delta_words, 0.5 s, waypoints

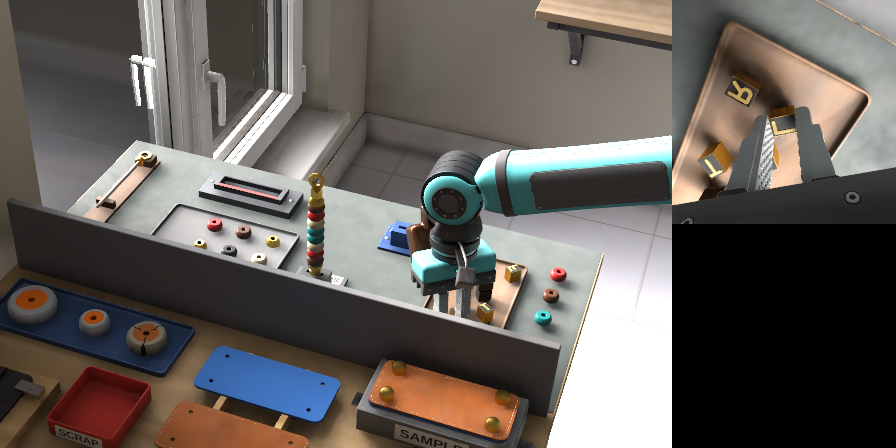R 195 1096 1210, 4 99 -12, -95 0 -31, 19. Base. Camera 1127, 2 60 80, 100 -3 0

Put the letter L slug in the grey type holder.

R left 15 up 66 away 34 ccw 5 close 7 B500500500
